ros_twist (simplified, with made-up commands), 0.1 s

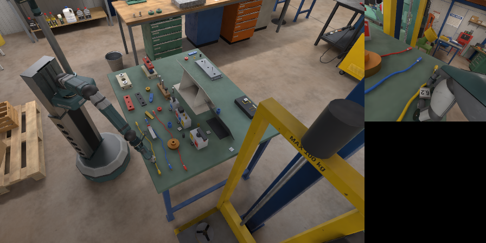R 780 -250 -2, 27 23 -94, 70 -71 3, 25, tips 16 19 106, 16 75 107, 6 44 74. Base. Camera 1160 -852 1226, -17 61 -77, 96 26 0

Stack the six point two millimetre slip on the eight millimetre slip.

twist: {linear: {x: 0.000, y: 0.000, z: 0.000}, angular: {x: 0.00, y: 0.00, z: 0.00}}
gripper: {position: 0.019}
thumb: {thumb_x: 0.000, thumb_y: 0.000, thumb_z: 0.000}
index: {index_x: 0.000, index_y: 0.000, index_z: 0.000}
middle: {middle_x: 0.000, middle_y: 0.000, middle_z: 0.000}
cmd_vel: {linear: {x: 0.000, y: 0.000}, angular: {z: 0.00}}
